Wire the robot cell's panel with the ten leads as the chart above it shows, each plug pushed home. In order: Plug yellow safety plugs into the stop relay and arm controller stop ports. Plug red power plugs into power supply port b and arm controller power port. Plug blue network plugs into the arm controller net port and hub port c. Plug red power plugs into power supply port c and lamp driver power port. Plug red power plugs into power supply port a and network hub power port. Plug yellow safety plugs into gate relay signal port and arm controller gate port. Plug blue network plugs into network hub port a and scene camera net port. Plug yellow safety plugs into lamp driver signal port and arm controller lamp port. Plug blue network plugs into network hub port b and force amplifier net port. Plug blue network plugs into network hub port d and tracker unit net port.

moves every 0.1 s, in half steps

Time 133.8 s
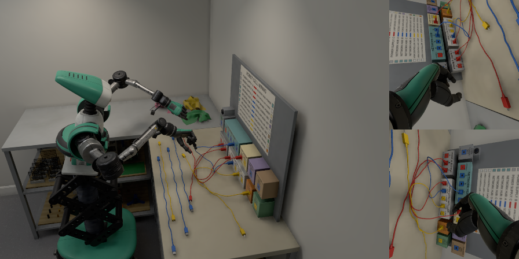C529 R496722597553572455564501577018t515524624i515570626m506544574r490540566l479539559e409697530 L481733711552572546434500575017t515475625i515430625m506457574r490460566l478461559e376684759

R499504449498538499500 L498516512500476500500
R501508450500538500500 L498516514500476500500
R501510450500538500500 L498516514500476500500
R501510450498538499500 L498516512500478500500
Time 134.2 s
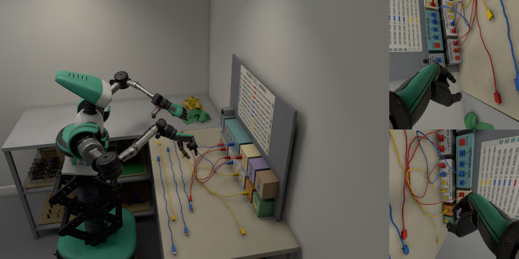C529 R495723587541572444580500560018t515524624i515570626m506544574r490540566l479539559e409698530 L480736714545572554423500564017t515475625i515430625m506457574r490460566l478461559e378685759

R501512450498540499500 L498516512500478500500
R501514450498538499500 L498516512502476501500
R501516448498538499500 L498518514502474501500e521496486
R501520444500538500500 L498520514501474498500e522496484
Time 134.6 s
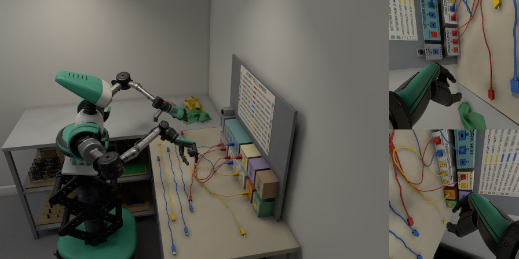C529 R495726576525571434594500535018t515524624i515570626m506544574r490540566l479539559e410698531 L480740717534572561413499550017t515475625i515430625m506457574r490460566l478461559e381685757

R501526437500536500500e500502500 L498522514501470498500
R500534431498534499500e494506494 L497528516500466500500
R499540429498528499500e486508490 L500528515500464500500
R498552430499522502500 L499534516502462501500
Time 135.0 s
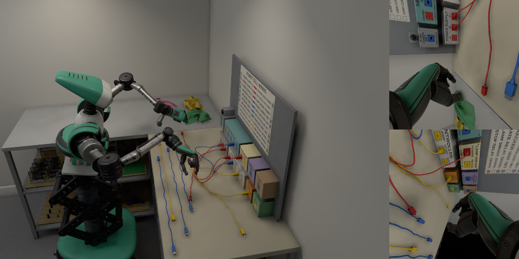C529 R495733562508571430599500512018t515524624i515570626m506544574r490540566l479539559e409700530 L479746721520571567404500528017t515475625i515430625m506457574r490460566l478461559e387686753

R499556437500512500500 L502530515502462501500
R497568443 L500538515500462500500
R497578455 L500538513500462500500
R497584470 L498538512502464501500
